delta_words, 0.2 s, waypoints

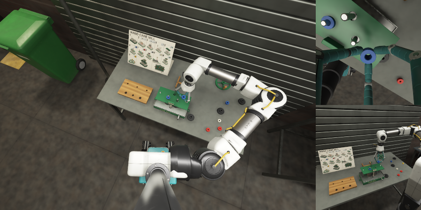R 180 910 415, 1 100 0, 96 0 -26, 25, tips 0 -18 199, 15 9 199, -18 11 199. Base. Camera 1142, 0 93 36, 100 0 0

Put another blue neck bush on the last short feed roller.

R left 31 down 5 near 11 tipaway 0 close 15t500507498i488494496m512493496 B500500500
